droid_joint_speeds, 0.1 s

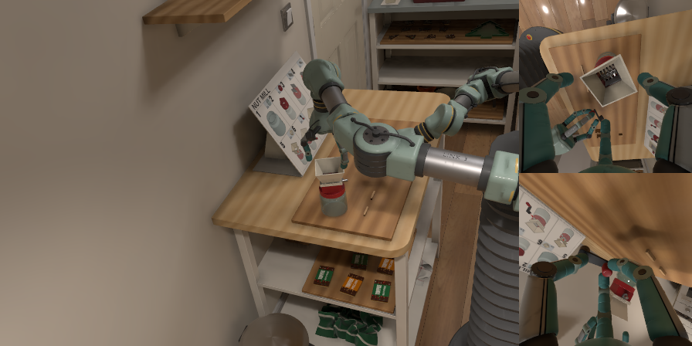R joints 53 46 -74 133 37 -86 -4, 526 -131 93, 80 26 -54, -37 93 -9, 27, tips 0 -37 146, 13 5 148, -13 5 148. L joints 95 6 -78 57 -140 130 29, 601 27 217, 0 0 -100, 92 40 0, 103, tips 0 60 147, 52 -30 146, -52 -30 146. Torso joints 372. Base. Camera 148 1037 986, 46 -67 -58, -87 -45 -18

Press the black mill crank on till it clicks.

[0.05, -0.14, -0.45, 0.07, -0.68, -0.07, -0.81, 0.92, 0.000, 0.000, 0.000, 0.000, 0.000, 0.000, 0.000, 0.000, 0.000, 0.00, 0.00, 0.00, 0.00, 0.00, 0.00, 0.00, 0.28, 0.000, 0.000, 0.000, 0.000, 0.000, 0.000, 0.000, 0.000, 0.000, 0.000, 0.000, 0.000, 0.00]
